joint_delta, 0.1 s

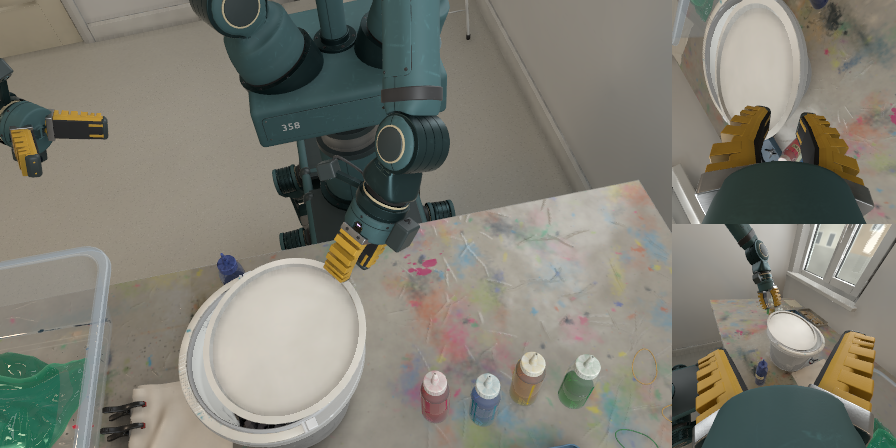R joints 63 12 10 113 59 87 19, 406 -399 1123, 56 82 -15, 80 -47 37, 87. L joints -39 46 -30 99 52 35 14, 592 -55 988, 21 -50 -84, -57 64 -52, 32. Torso joints 93. Camera 1036 -52 1666, -60 -2 -80, 15 98 -13

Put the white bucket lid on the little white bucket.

R500500500501500499500500 L498504488495538522553498
